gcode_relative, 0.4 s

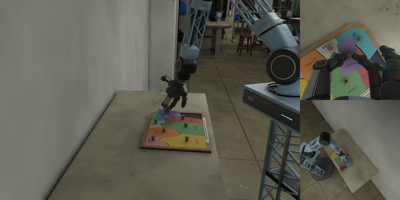R 342 -507 92, 13 -39 -91, -87 -49 9, 11, tips 0 -20 175, 30 94 176, 0 15 177, -30 94 176. Camera 941 917 681, -31 -89 -34, -95 32 1

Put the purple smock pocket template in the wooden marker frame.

G91 G1 X-80.8 Y-17.8 Z-4.2 A-0.4 B-0.8 C7.8 S0.0
